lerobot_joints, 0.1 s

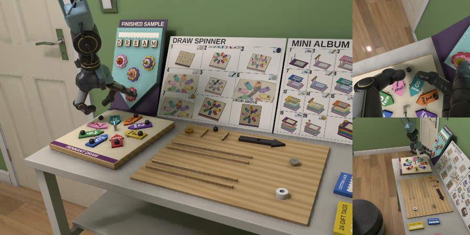R joints 3 53 8 105 53 8 -21, 779 95 73, 29 21 -93, 85 -51 15, 25, tips 0 -26 158, 30 119 162, 0 23 160, -30 125 156. Torso joints 636. Camera -135 -589 495, 84 36 -40, 36 -93 -8
{"j1.pos": 2.8, "j2.pos": 53.4, "j3.pos": 7.6, "j4.pos": 104.8, "j5.pos": 52.5, "j6.pos": 7.6, "j7.pos": -21.0, "grip.pos": 17, "thumb_x.pos": 0.0, "thumb_y.pos": -25.5, "thumb_z.pos": 158.3, "index_x.pos": 30.3, "index_y.pos": 118.8, "index_z.pos": 162.1, "middle_x.pos": 0.0, "middle_y.pos": 23.1, "middle_z.pos": 159.9, "ring_x.pos": -30.3, "ring_y.pos": 125.2, "ring_z.pos": 156.4, "t1.pos": 636.1}

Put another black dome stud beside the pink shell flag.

{"j1.pos": 9.1, "j2.pos": 54.3, "j3.pos": 16.8, "j4.pos": 107.7, "j5.pos": 57.4, "j6.pos": -3.3, "j7.pos": -18.7, "grip.pos": 16, "thumb_x.pos": 0.0, "thumb_y.pos": -26.1, "thumb_z.pos": 158.6, "index_x.pos": 30.3, "index_y.pos": 124.3, "index_z.pos": 156.6, "middle_x.pos": 0.0, "middle_y.pos": 22.6, "middle_z.pos": 159.8, "ring_x.pos": -30.3, "ring_y.pos": 124.9, "ring_z.pos": 156.7, "t1.pos": 636.1}
